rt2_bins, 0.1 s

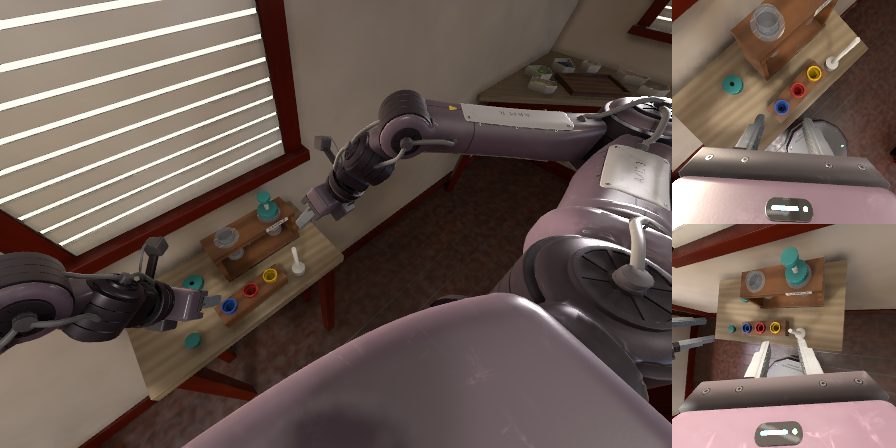R 445 -177 258, 35 41 -84, 28 -90 -33, 38. L 430 89 191, 29 -28 -91, -65 -76 3, 54. Base. Camera 119 -41 708, 50 -32 -80, -53 -85 0

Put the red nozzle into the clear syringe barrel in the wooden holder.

0 127 136 117 109 127 124 167 130 115 117 128 127 130 129 128 128 128
